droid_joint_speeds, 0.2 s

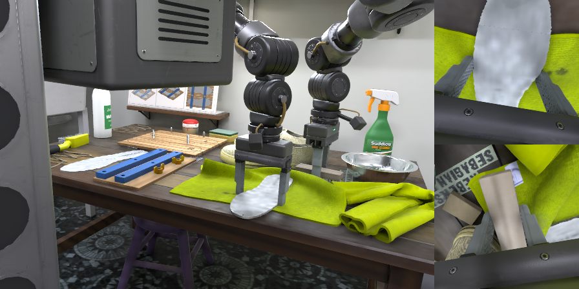R joints 87 5 -116 64 -65 9 56, 597 -109 33, 0 -1 -100, -100 -10 0, 36. L joints 89 -16 -121 91 -59 -2 -156, 391 -67 16, 0 0 -100, -13 99 0, 88. Torso joints 429. Base. Camera -210 -432 291, 75 61 -24, 64 -77 4

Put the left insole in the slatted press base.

[0.00, 0.00, 0.00, 0.00, 0.00, 0.00, 0.00, 1.00, -0.01, 0.00, 0.02, 0.24, -0.04, -0.13, 0.20, 0.29, -0.001, 0.000, 0.000, 0.00]
